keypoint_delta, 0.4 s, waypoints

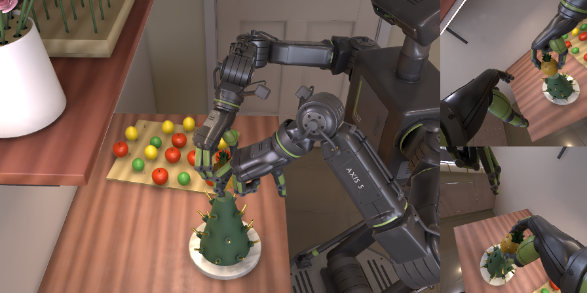R -6 727 741, 20 94 -27, -78 -1 -62, 43, tips 15 16 124, 24 74 125, 6 74 125, -10 43 56, -22 42 51. L 50 653 614, 0 100 0, 100 0 -10, 96, tips 15 11 123, 24 -105 124, 6 -105 125, -10 -40 66, -21 -39 60. Base. Camera 1015, -1 66 75, 100 2 0

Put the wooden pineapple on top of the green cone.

R500502499488500491511500509t501520496i499490498m500489497r500500500l501500500 L500500501499500499499500499t500501500i500500500m500500500r500500500l500500500 B500500500
